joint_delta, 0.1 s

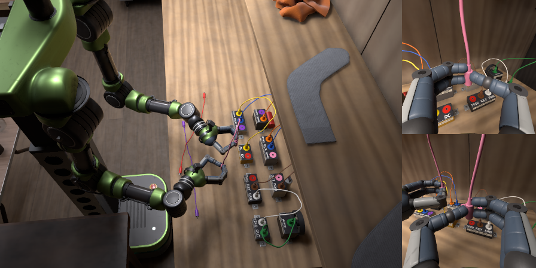R joints 26 -17 117 85 -85 8, 513 -201 239, 95 31 -3, 32 -95 7, 4, tips 0 -10 125, 12 12 131, -12 12 131. L joints -28 -2 103 70 -38 20, 578 -108 239, 91 -41 -2, -41 -91 -7, 3, tips 0 9 125, 12 -10 130, -12 -11 130. Torso joints 696. Base. Camera 373 -770 1284, 5 57 -82, 100 -10 0

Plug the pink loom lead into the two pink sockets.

R501500496500500496496t500515491i500483490m500484490 L499500495505502494497t500480484i500519487m500522486 T476 B500500500
